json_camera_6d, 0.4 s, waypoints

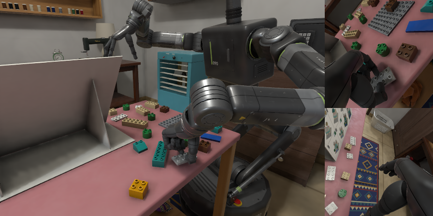R -175 -222 806, -1 93 36, -91 14 -39, 96, tips 15 -12 123, 21 106 124, 4 106 125, -13 107 122, -28 104 102. L 58 137 505, 0 93 36, 42 32 -85, 8, tips 18 -31 107, 18 -62 109, 6 -45 63, -11 -43 56, -22 -42 51. Base. Camera 317, 0 -93 -36
{"right": {"position": [-0.175, -0.222, 0.806], "rotation": [0.416, 0.331, -0.847, -0.909, 0.143, -0.390], "gripper": 0.096, "thumb": [0.015, -0.012, 0.123], "index": [0.021, 0.106, 0.124], "middle": [0.004, 0.106, 0.125], "ring": [-0.013, 0.107, 0.122], "little": [-0.028, 0.104, 0.102]}, "left": {"position": [0.058, 0.137, 0.505], "rotation": [0.908, -0.150, 0.391, 0.419, 0.325, -0.848], "gripper": 0.008, "thumb": [0.018, -0.031, 0.107], "index": [0.018, -0.062, 0.109], "middle": [0.006, -0.045, 0.063], "ring": [-0.011, -0.043, 0.056], "little": [-0.022, -0.042, 0.051]}, "base": [0.000, 0.000, 0.000]}

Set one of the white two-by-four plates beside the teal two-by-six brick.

{"right": {"position": [-0.174, -0.222, 0.806], "rotation": [0.415, 0.332, -0.847, -0.910, 0.144, -0.390], "gripper": 0.096, "thumb": [0.015, -0.012, 0.123], "index": [0.021, 0.106, 0.124], "middle": [0.004, 0.106, 0.125], "ring": [-0.013, 0.107, 0.122], "little": [-0.028, 0.104, 0.102]}, "left": {"position": [0.058, 0.143, 0.507], "rotation": [0.908, -0.149, 0.391, 0.419, 0.325, -0.848], "gripper": 0.010, "thumb": [0.018, -0.029, 0.107], "index": [0.018, -0.063, 0.109], "middle": [0.006, -0.044, 0.063], "ring": [-0.011, -0.043, 0.055], "little": [-0.021, -0.041, 0.051]}, "base": [0.000, 0.000, 0.000]}
